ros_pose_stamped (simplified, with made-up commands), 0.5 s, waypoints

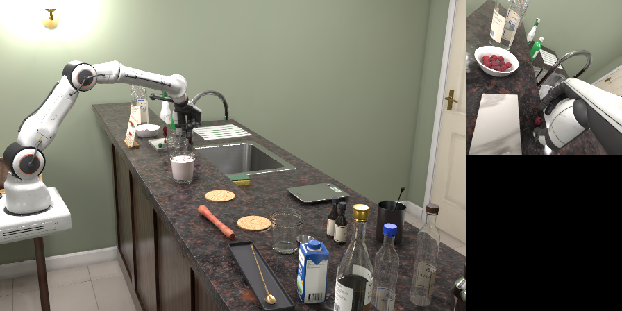R 758 224 32, 1 2 -100, 67 74 2, 43, tips 21 34 177, 34 99 178, 9 99 178, -14 57 94, -30 56 85. Base. Camera -122 -1878 647, 45 84 -29, 88 -47 1
pose: {position: {x: 0.7583, y: 0.2237, z: 0.0323}, orientation: {x: 0.358, y: 0.934, z: 0.009, w: 0.002}}
gripper: {position: 0.0434}
thumb: {thumb_x: 0.0211, thumb_y: 0.0341, thumb_z: 0.1767}
index: {index_x: 0.0336, index_y: 0.0989, index_z: 0.1779}
middle: {middle_x: 0.0092, middle_y: 0.0987, middle_z: 0.1775}
ring: {ring_x: -0.0137, ring_y: 0.0571, ring_z: 0.0940}
little: {little_x: -0.0303, little_y: 0.0556, little_z: 0.0848}
base: {forward: 0.0000, left: 0.0000, turn_left: 0.000}

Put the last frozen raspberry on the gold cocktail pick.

pose: {position: {x: 0.7584, y: 0.2237, z: 0.0268}, orientation: {x: 0.358, y: 0.934, z: 0.009, w: 0.003}}
gripper: {position: 0.0298}
thumb: {thumb_x: 0.0211, thumb_y: 0.0431, thumb_z: 0.1767}
index: {index_x: 0.0336, index_y: 0.0909, index_z: 0.1779}
middle: {middle_x: 0.0092, middle_y: 0.0907, middle_z: 0.1775}
little: {little_x: -0.0298, little_y: 0.0549, little_z: 0.0844}
